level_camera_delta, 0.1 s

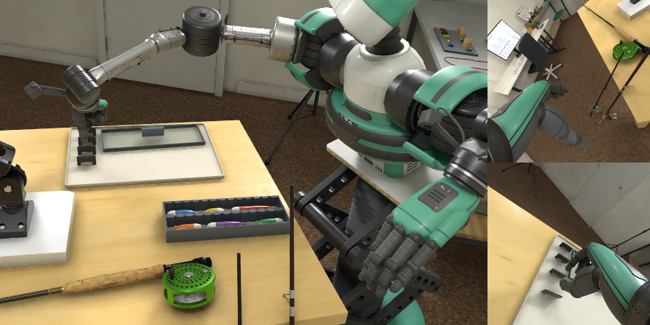R -341 617 1098, -2 100 7, -17 -8 98, 9, tips 15 29 125, 15 64 125, 6 44 74, -10 41 66, -22 39 59. L 258 461 524, 1 100 -1, 88 -1 48, 96, tips 15 12 123, 21 -106 124, 4 -106 125, -13 -107 122, -28 -104 102. Base. Camera 1428, 4 52 86, 100 -9 0

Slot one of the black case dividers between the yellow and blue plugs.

R489504506501505501500t500500500i500501500m500500500r500500500l500500500 L500500500 B500500500
